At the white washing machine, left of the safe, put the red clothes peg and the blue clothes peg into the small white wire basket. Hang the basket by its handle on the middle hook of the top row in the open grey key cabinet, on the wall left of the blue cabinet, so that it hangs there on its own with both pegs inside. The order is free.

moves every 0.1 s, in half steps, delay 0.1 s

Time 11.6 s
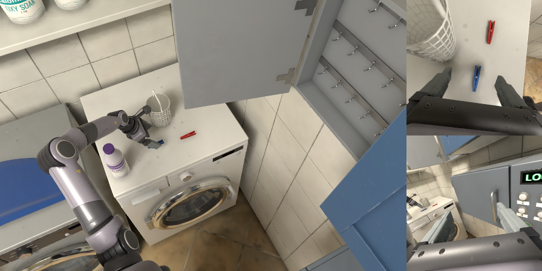C557 R555717194533506594594505467094e510780147 L442774418542588521544500410094e397685350

L502538488500500500460
L499540492500500500460
L499534496500500500481
L500524498
L500512500
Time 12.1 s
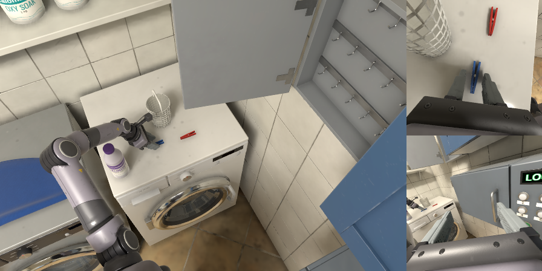C557 R555717194533506594594505467094e510780147 L442783416542588520544500410037e396688352

hold
hold
L500500500500500500464
hold
hold
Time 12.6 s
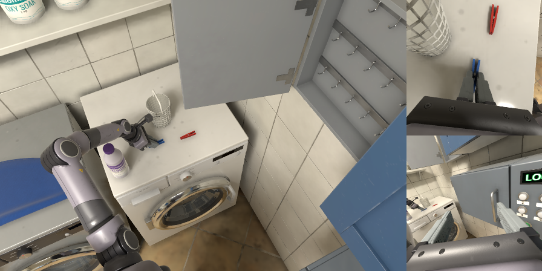C557 R555717194533506594594505467094e509780147 L442784416542588520544500410011e396689353

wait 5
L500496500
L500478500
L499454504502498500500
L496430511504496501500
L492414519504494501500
